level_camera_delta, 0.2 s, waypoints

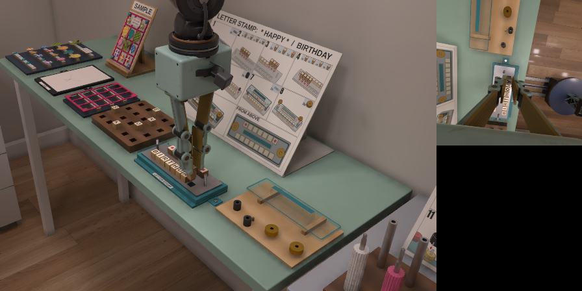R -34 529 817, -1 100 0, -76 0 -65, 16. Camera 615, 2 52 86, 100 -4 0

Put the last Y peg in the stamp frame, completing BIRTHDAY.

R499503501500500499495
